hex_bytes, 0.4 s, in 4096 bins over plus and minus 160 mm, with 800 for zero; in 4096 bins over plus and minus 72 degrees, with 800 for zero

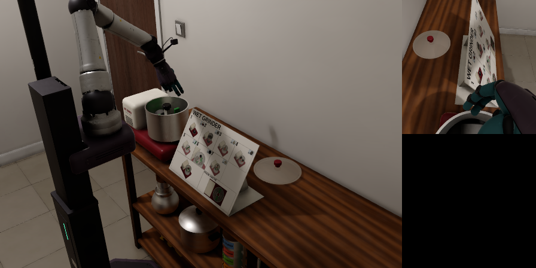R -127 720 1689, 30 84 46, 34 35 -87, 51, tips 15 14 124, 24 80 125, 6 80 126, -10 40 66, -21 39 59. Base. Camera 1054, -1 50 87, 100 3 0

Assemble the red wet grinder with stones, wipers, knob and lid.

AAFBAE8E076E8467A3745800800800800800800800800800800800800800800800800800800
